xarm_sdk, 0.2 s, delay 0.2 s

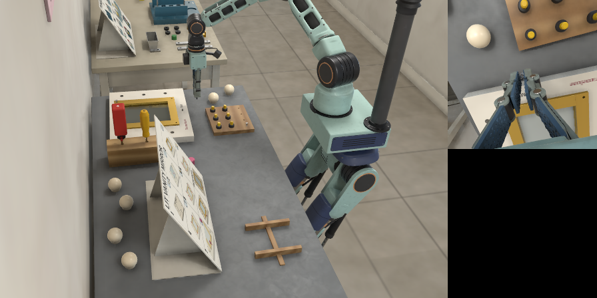R 453 -329 95, -1 1 -100, -1 100 1, 8. Base. Camera 754 1397 1109, -19 -78 -59, -98 21 3
arm.set_servo_cartesian([453.1, -329.4, 95.4, 179.6, -0.7, -179.6])
arm.set_gripper_position(47)
base.move(0.0, 0.0, 0.0)

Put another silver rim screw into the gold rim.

arm.set_servo_cartesian([529.5, -381.2, 99.2, 180.3, -0.3, -179.6])
arm.set_gripper_position(0)
